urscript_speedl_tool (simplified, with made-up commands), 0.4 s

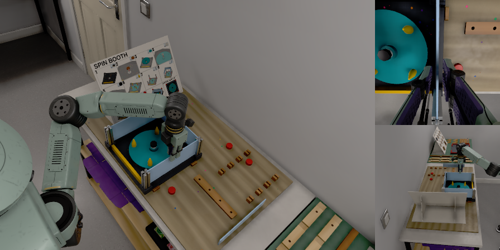R 25 867 639, 0 100 0, 65 0 -76, 18. Base. Camera 1023, 7 74 67, 100 -9 0

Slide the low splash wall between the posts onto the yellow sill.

speedl(in_tool([0.024, 0.105, -0.043, 0.00, 0.00, 0.00]), a=5)
rq_move(210)
set_base([0.000, 0.000, 0.000])
